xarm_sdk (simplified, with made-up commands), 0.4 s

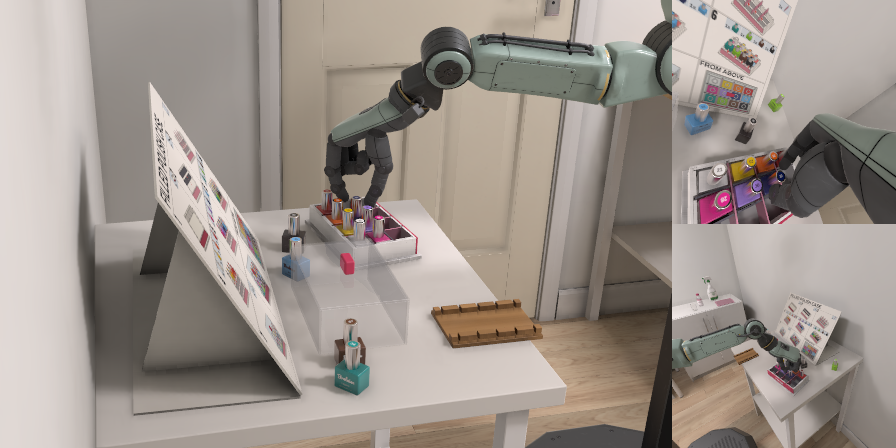R 519 -129 72, 0 -1 -100, 79 -61 1, 13, tips 20 34 148, 21 79 150, 8 53 80, -13 50 73. Base. Camera 865 1152 632, -22 -88 -42, -97 23 2
arm.set_servo_cartesian([518.5, -129.1, 72.0, 179.6, 0.4, 52.1])
arm.set_gripper_position(95)
arm.move_thumb(19.5, 34.2, 148.4)
arm.move_index(20.7, 78.9, 150.1)
arm.move_middle(8.4, 53.4, 80.2)
arm.move_ring(-13.4, 50.2, 72.8)
base.move(0.0, 0.0, 0.0)

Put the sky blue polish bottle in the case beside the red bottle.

arm.set_servo_cartesian([548.8, -101.4, 106.7, 179.9, 0.7, 57.3])
arm.set_gripper_position(101)
arm.move_thumb(19.7, 33.4, 148.5)
arm.move_index(20.7, 78.9, 150.0)
arm.move_middle(8.2, 52.7, 87.7)
arm.move_ring(-13.4, 47.9, 79.8)
base.move(-0.2, 0.0, 0.0)
